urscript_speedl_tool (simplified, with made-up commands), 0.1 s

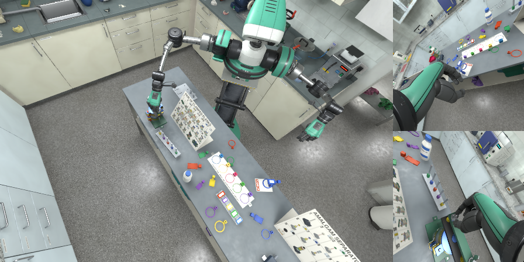R -150 1015 672, 1 100 0, -24 0 -97, 5, tips 12 33 124, 16 62 126, 6 44 75, -10 40 66, -21 39 60. L 712 893 459, 0 100 0, 62 0 79, 18, tips 15 -31 124, 23 -64 125, 6 -63 125, -10 -40 66, -22 -39 59. Base. Camera 1214, 9 88 46, 99 -10 0

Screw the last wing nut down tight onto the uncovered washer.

right: speedl(in_tool([-0.001, 0.000, 0.006, 0.01, 0.01, 1.76]), a=5)
right: rq_move(244)
right: set_thumb([0.000, 0.000, 0.000])
right: set_index([0.000, 0.000, 0.000])
right: set_middle([0.000, 0.000, 0.000])
right: set_ring([0.000, 0.000, 0.000])
right: set_little([0.000, 0.000, 0.000])
left: speedl(in_tool([0.000, 0.000, 0.000, 0.00, 0.00, 0.00]), a=5)
left: rq_move(207)
left: set_thumb([0.000, 0.000, 0.000])
left: set_index([0.000, 0.000, 0.000])
left: set_middle([0.000, 0.000, 0.000])
left: set_ring([0.000, 0.000, 0.000])
left: set_little([0.000, 0.000, 0.000])
set_base([0.000, 0.000, 0.00])
